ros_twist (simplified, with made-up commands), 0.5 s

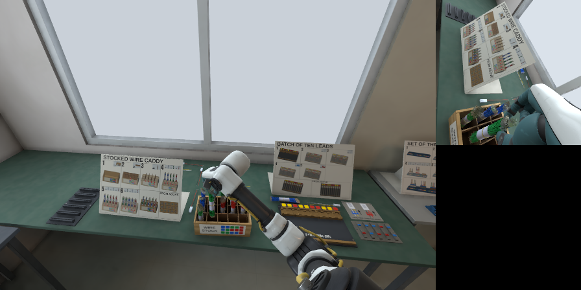R 487 -388 1023, 3 -4 -100, 100 6 3, 10, tips 16 29 124, 16 63 126, 6 45 63, -10 43 56, -21 40 53. Base. Head -40 32. Camera 60 -63 1573, 65 -55 -53, -64 -76 0

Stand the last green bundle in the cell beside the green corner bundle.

twist: {linear: {x: 0.000, y: 0.002, z: -0.149}, angular: {x: 0.00, y: 0.00, z: 0.00}}
gripper: {position: 0.000}
thumb: {thumb_x: 0.000, thumb_y: 0.000, thumb_z: 0.000}
index: {index_x: 0.000, index_y: 0.000, index_z: 0.000}
middle: {middle_x: 0.000, middle_y: 0.000, middle_z: 0.000}
ring: {ring_x: 0.000, ring_y: 0.000, ring_z: 0.000}
little: {little_x: 0.000, little_y: 0.000, little_z: 0.000}
cmd_vel: {linear: {x: 0.000, y: 0.000}, angular: {z: 0.000}}
head: {pan: 0.00, tilt: 0.00}
